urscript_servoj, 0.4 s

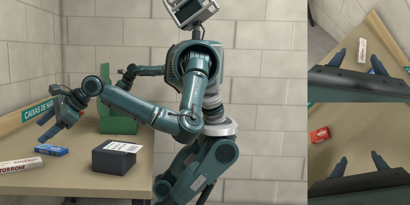R joints 26 75 -33 123 -137 80 71, 449 -403 107, 50 -27 -82, -48 -88 -1, 71. L joints 10 54 11 101 -129 67 37, 533 495 148, 75 4 -66, 39 -83 40, 72. Torso joints 348. Base. Camera 183 1297 388, 2 -98 -18, -100 -3 2
servoj([0.4521, 1.3167, -0.5704, 2.1533, -2.3860, 1.3943, 1.2457]) # right
rq_move(91) # right
servoj([0.1741, 0.9342, 0.1939, 1.7543, -2.2522, 1.1630, 0.6454]) # left
rq_move(87) # left
set_torso([0.348])
set_base([0.000, 0.000, 0.0000])

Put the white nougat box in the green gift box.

servoj([0.4519, 1.3161, -0.5716, 2.1541, -2.3875, 1.3928, 1.2476]) # right
servoj([0.6053, 0.8275, -0.2812, 1.5508, -2.5429, 1.3648, 0.7119]) # left
set_base([0.000, 0.000, 0.0002])
